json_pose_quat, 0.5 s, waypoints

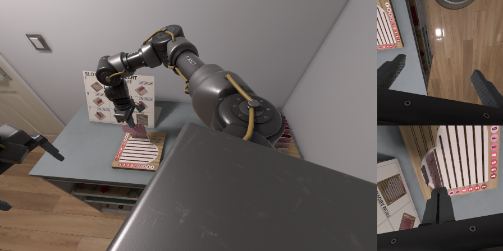R 542 -416 159, 0 0 -100, -34 94 0, 1. L 454 -56 394, 0 0 -100, 0 100 0, 110. Base. Head -66 49. Camera 82 -72 733, 27 -60 -75, -91 -41 0
{"right": {"position": [0.542, -0.416, 0.159], "rotation": [0.000, 0.171, -0.985, 0.000], "gripper": 0.001}, "left": {"position": [0.454, -0.056, 0.394], "rotation": [0.001, 0.000, -1.000, -0.001], "gripper": 0.110}, "base": [0.000, 0.000, 0.000], "head": [-1.144, 0.855]}

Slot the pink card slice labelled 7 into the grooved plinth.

{"right": {"position": [0.544, -0.417, 0.107], "rotation": [0.023, 0.171, -0.985, 0.005], "gripper": 0.000}, "base": [0.000, 0.000, 0.001]}
